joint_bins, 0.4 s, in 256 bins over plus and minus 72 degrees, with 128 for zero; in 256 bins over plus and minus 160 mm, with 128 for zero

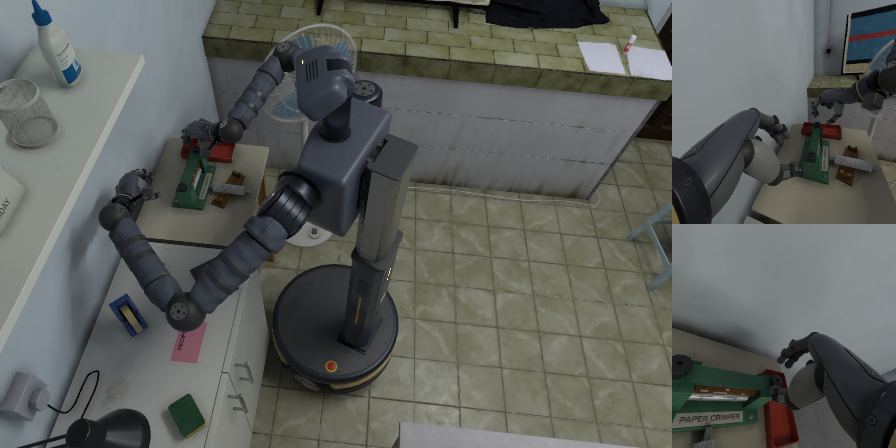R joints 87 21 -106 108 24 -84 100, 574 -25 170, 34 -6 -94, 94 -1 34, 37, tips 15 21 124, 24 72 126, 6 73 125, -10 40 66, -21 39 60. L joints 33 61 -27 102 112 -54 -12, 523 224 253, -7 -62 -78, -80 50 -33, 37, tips 15 -21 125, 24 -73 126, 7 -73 126, -10 -40 66, -22 -39 60. Torso joints 727. Base. Camera -339 827 1418, 23 -52 -82, -89 -46 4

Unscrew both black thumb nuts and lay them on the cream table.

126 123 134 117 142 119 133 98 128 128 128 128 128 128 128 128 128 128 128 128 128 128 128 147 112 114 115 118 104 114 98 128 128 128 128 128 128 128 128 128 128 128 128 128 128 128 129 128 128 128
